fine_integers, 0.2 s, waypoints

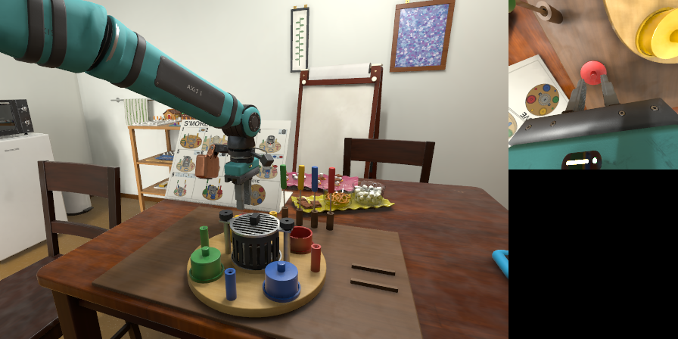R 679 -119 64, 0 0 -100, -100 4 0, 28. Camera 36 -459 359, 87 41 -27, 42 -91 -3
67873,-11921,6416,-21783,22622,-21,2770

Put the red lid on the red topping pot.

67824,-11929,4189,-21821,22588,-14,2770
